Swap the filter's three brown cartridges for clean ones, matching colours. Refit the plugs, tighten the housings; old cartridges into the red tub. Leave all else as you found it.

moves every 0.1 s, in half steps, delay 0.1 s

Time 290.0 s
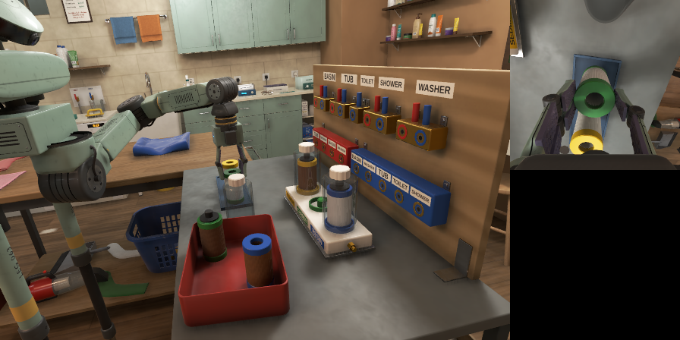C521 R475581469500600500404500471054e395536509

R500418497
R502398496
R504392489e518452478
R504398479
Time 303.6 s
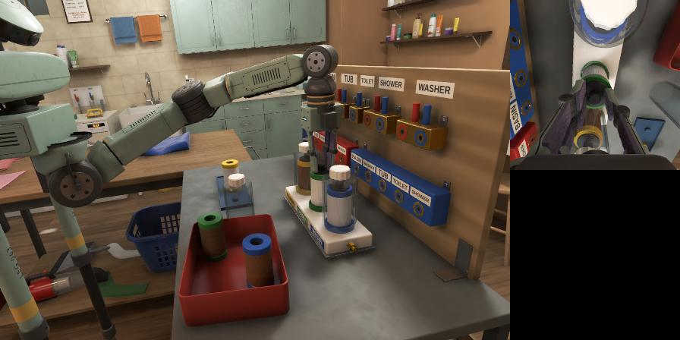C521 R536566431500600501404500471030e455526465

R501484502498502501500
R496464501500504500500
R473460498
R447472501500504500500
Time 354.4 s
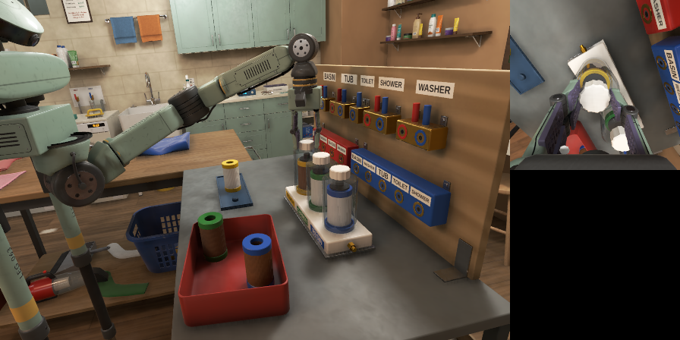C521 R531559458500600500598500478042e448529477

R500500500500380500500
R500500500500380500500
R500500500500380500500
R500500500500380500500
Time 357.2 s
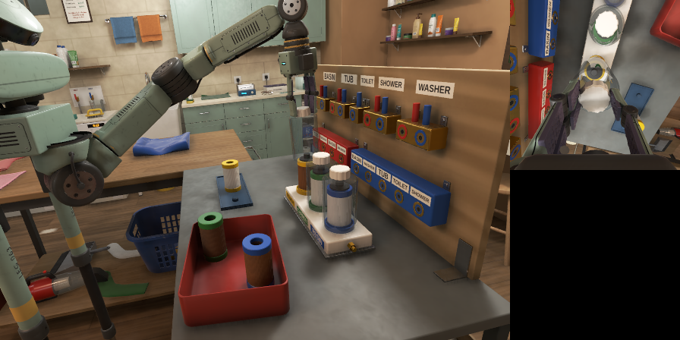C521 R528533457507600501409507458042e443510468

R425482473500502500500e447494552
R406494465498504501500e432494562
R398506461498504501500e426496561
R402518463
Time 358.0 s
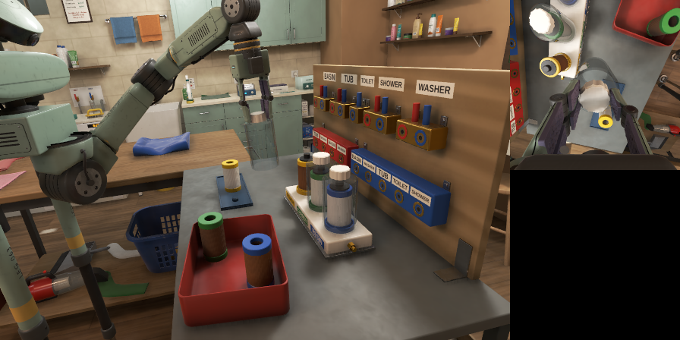C521 R496536446506600502408506462042e422510487

R469604486497502510500e495546535
R472600487499502506500
R477600490500502503500
R486588496498502501500
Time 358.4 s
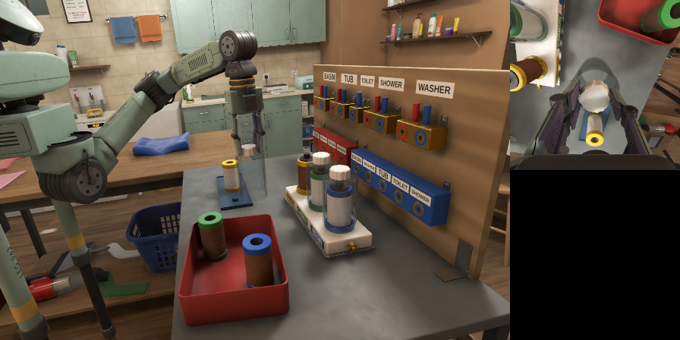C521 R490557443500600501407501464042e419519495

R494564499
R497536500
R500514500
R500504500
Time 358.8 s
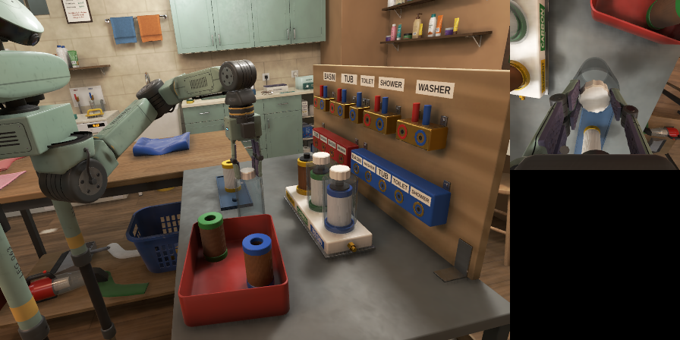C521 R488571442500600500407500464042e419524498

hold
hold
R500504500500500500516
hold
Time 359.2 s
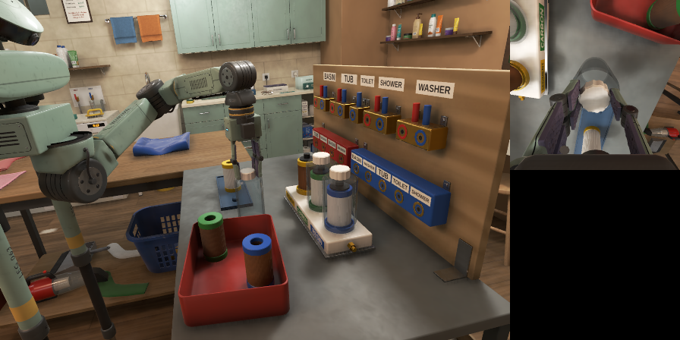C521 R488571442500600500407500464042e419524498

R500502500
hold
hold
hold
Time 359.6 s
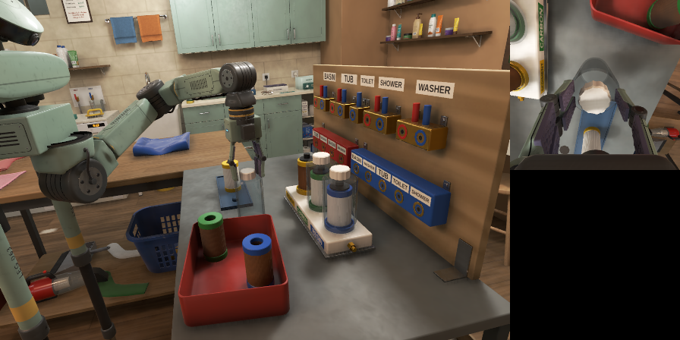C521 R488572442500600500407500464058e419525498

R500486500500500500510
R500464500
R514448504500498500500
R537448514500496500500
R566460525500496500500e537492476
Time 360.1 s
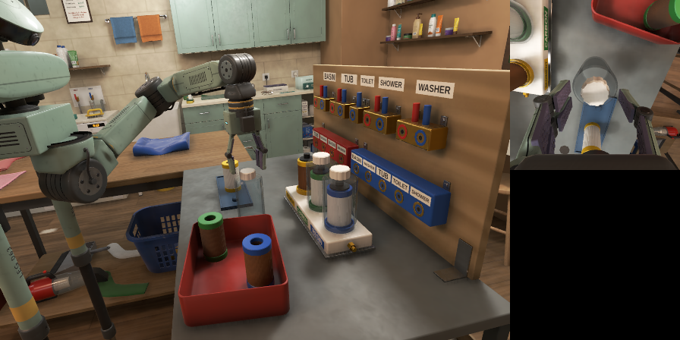C521 R489565442500600500407500464068e419522497

R587470533500496500500e555500469
R598482537500496500500e563504463
R602492539502496499500e564508459
R602500539502496499500
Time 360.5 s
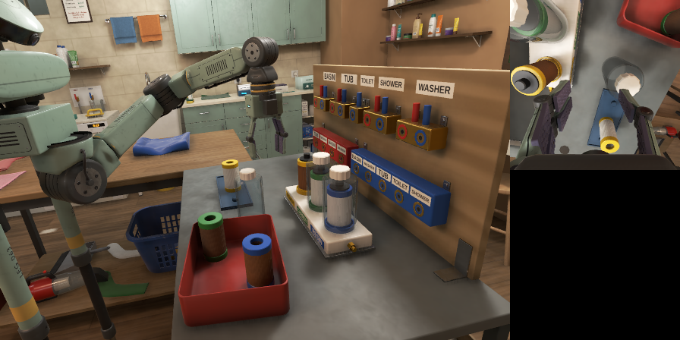C521 R505558448499600499408499461068e429521490

R604502540502496499500
R591508535
R568516525502498496500
R540518515
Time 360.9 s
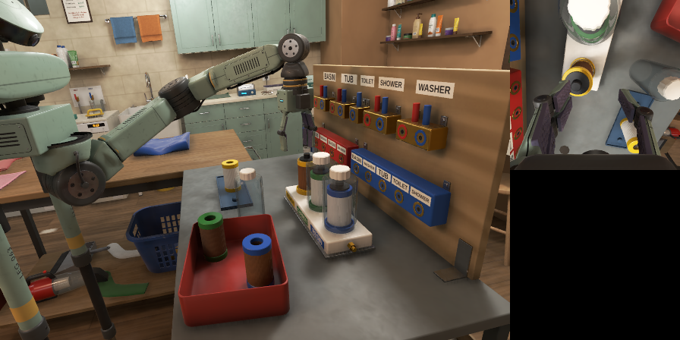C521 R526559456499600499409498459068e443524479

R516510508502498499500
hold
hold
R502528499
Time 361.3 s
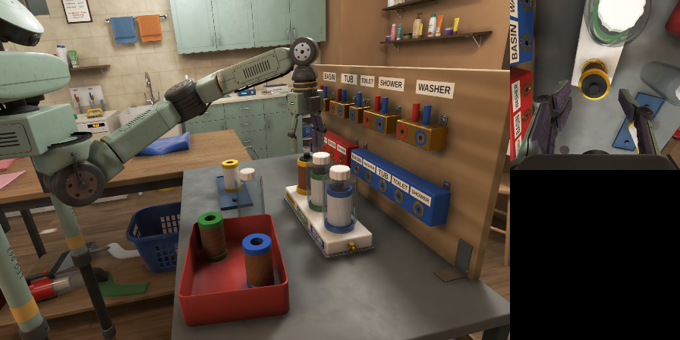C521 R531561458499600500409499458068e446525476

R504552499
R504560499
R503546500
R500526500
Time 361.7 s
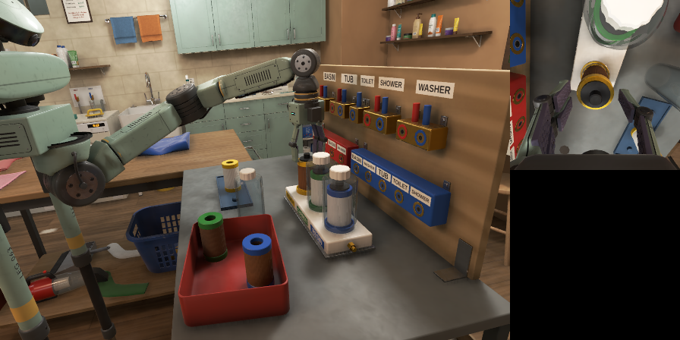C521 R531569458499600500409499458068e446529479

hold
hold
R499500498500500500482
hold
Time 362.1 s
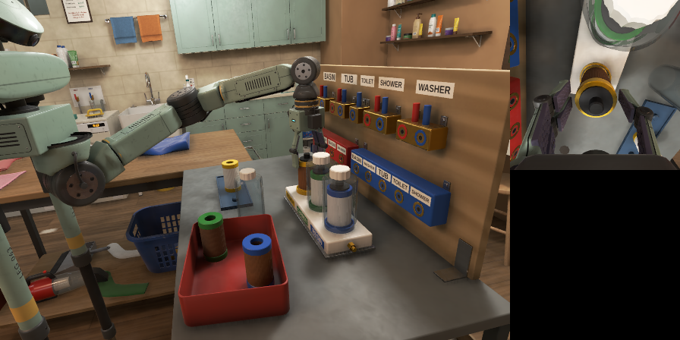C521 R531572458499600500409500458068e446530480

R500500500
hold
hold
hold
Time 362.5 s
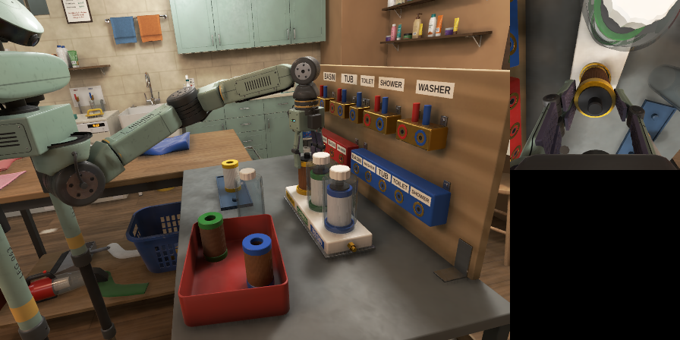C521 R531572458499600500409500458054e446530480

R500500500500500500495
hold
hold
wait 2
R500476500
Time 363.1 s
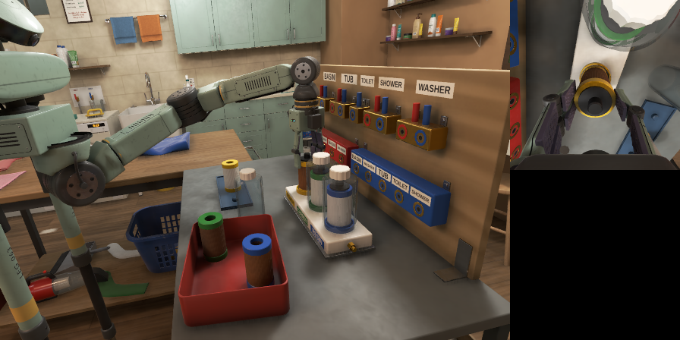C521 R531572458500600500409500458054e446530480

R500446500
R497412500499504498500
R493394498502508499500
R485386497502510499500
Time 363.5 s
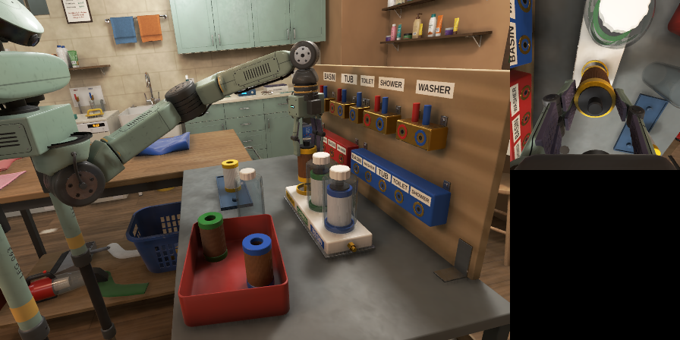C521 R531560458500600499409500459054e446526477

R471394492500512500500
R451426490500512500500
R435460483500512500500
R420486461501514502500
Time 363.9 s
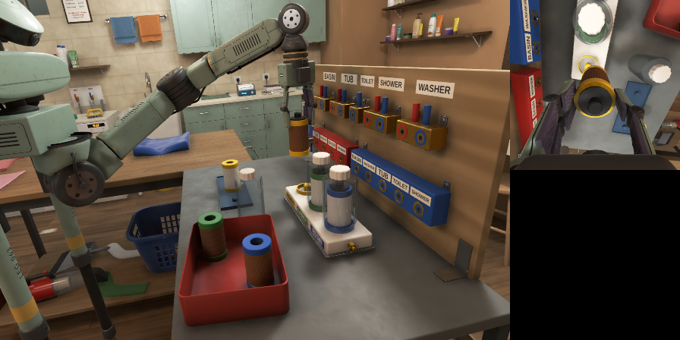C521 R524541456501600500406501467054e444516473

R415496438500516503500e450492543
R417500418498516501500
R426502410498514501500
R429502404498516501500
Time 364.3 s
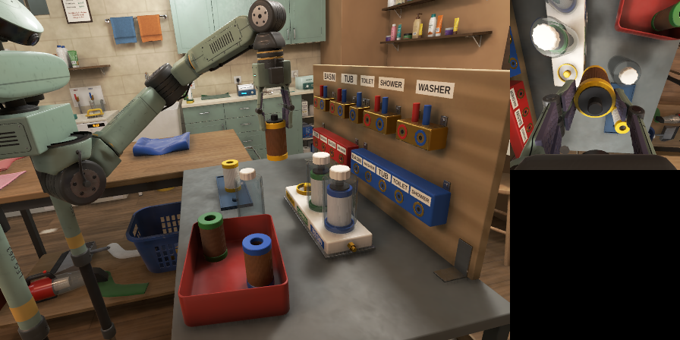C521 R507540443501600500403501477054e433514482

R433502403500516503500
R439506400498516501500
R445512395498516501500
R461528396498516501500e528502478
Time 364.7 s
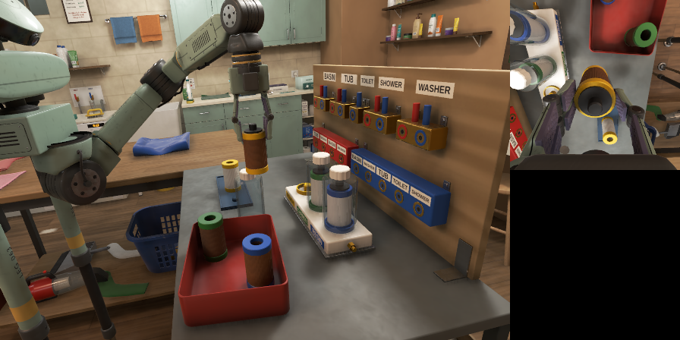C521 R493541423501600501401501488054e430511481

R481546402498514501500
R496572421498514501500
R504592441498514501500e549550491
R507606464498512501500e552576507
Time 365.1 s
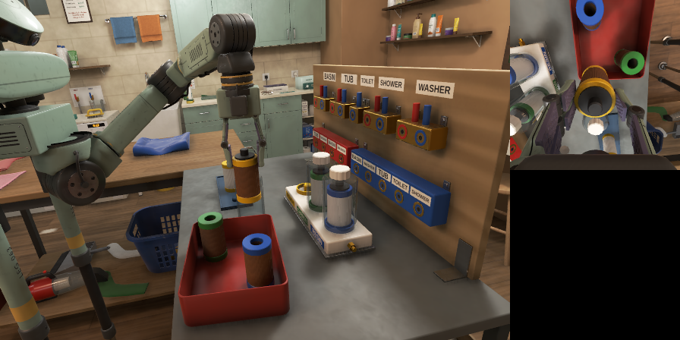C521 R489552405500600501400500499054e437512476

R505612478497512500500e540574515
R501606489499510498500e521556517
R499594496500508500500e511542514
R500568500500506500500e507530509
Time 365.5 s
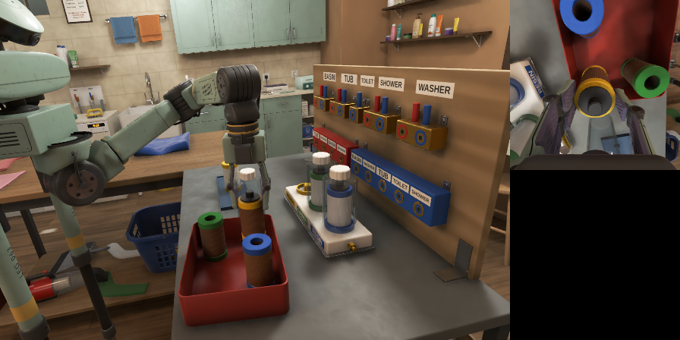C521 R490575401500600500400500507054e445525478

R500538500e503520508
R498514501
hold
hold
